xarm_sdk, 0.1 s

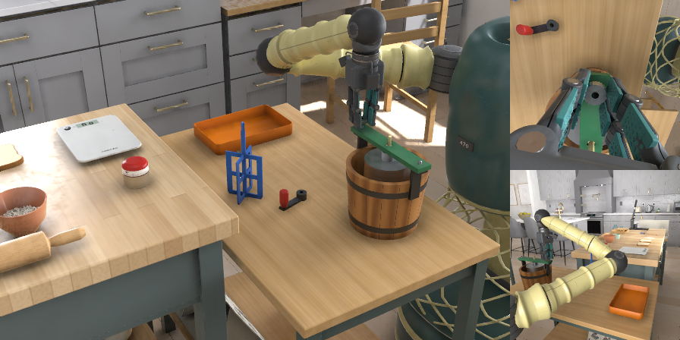R 540 -31 247, -1 0 -100, -97 23 1, 24. Camera 1530 1201 1010, -42 -76 -50, -87 50 -2
arm.set_servo_cartesian([539.7, -31.3, 246.8, 179.5, -0.1, -103.2])
arm.set_gripper_position(183)

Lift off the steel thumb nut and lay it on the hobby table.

arm.set_servo_cartesian([539.9, -31.0, 246.6, 179.7, -0.4, -100.9])
arm.set_gripper_position(116)
